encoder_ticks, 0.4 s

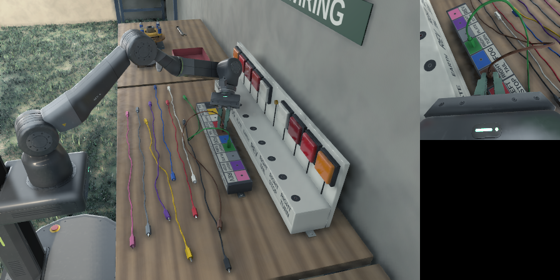R joints -18 67 41 -29 101 135, 695 33 842, -27 -59 -76, -90 43 -1, 14. Torso joints 343. Base. Camera 407 -982 1520, 19 79 -58, 97 -23 0
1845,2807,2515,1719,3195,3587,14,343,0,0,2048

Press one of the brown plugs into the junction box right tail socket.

1847,2803,2519,1728,3188,3584,0,342,0,0,2048
